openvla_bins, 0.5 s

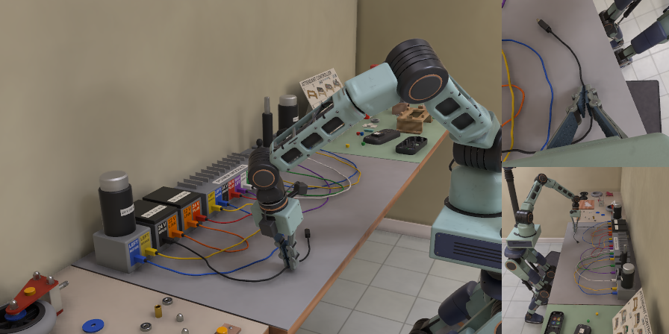R 94 221 1287, 24 78 58, 82 16 -56, 2. Base. Camera 661, -3 -94 -33

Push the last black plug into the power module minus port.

126 113 123 128 118 124 47 128 128 128
